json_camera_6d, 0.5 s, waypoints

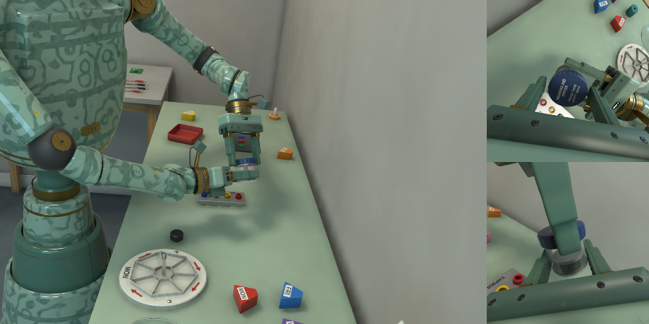R 15 35 1233, 90 -7 42, 41 -15 -90, 51. L 4 -3 1234, 11 99 -11, -80 2 -61, 69. Base. Camera 688, 11 -89 -44
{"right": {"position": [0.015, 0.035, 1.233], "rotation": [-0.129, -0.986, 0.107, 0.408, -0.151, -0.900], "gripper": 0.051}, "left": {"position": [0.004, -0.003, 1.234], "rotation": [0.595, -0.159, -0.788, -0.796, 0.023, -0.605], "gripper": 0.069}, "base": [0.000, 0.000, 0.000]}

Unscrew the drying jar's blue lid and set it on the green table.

{"right": {"position": [0.015, 0.035, 1.234], "rotation": [-0.129, -0.986, 0.108, 0.408, -0.152, -0.900], "gripper": 0.042}, "left": {"position": [0.003, -0.003, 1.234], "rotation": [0.384, -0.151, -0.911, -0.916, 0.060, -0.397], "gripper": 0.048}, "base": [0.000, 0.000, 0.000]}
